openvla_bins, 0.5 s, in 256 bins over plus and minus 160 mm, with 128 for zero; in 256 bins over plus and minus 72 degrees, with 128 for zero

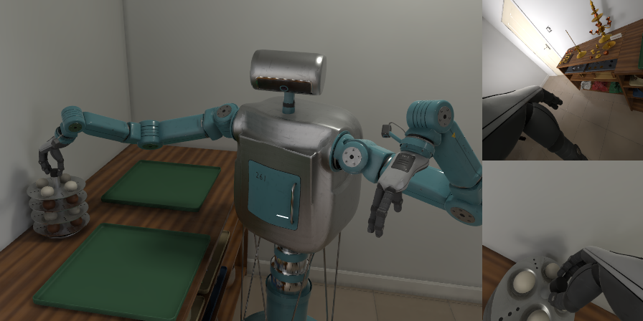R -639 37 1486, -2 92 38, -91 -18 37, 33, tips 15 22 124, 21 70 125, 4 71 125. L 297 116 889, -2 92 38, 65 -28 71, 96, tips 15 12 123, 21 -106 124, 4 -106 125. Base. Camera 841, 2 -92 -38

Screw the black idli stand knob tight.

130 128 128 130 36 90 88 128 128 128 128 128 128 128 128 128 128 128 128 128 128 128 255 128 128 128 128 128 128 128 128 128 128 128 128
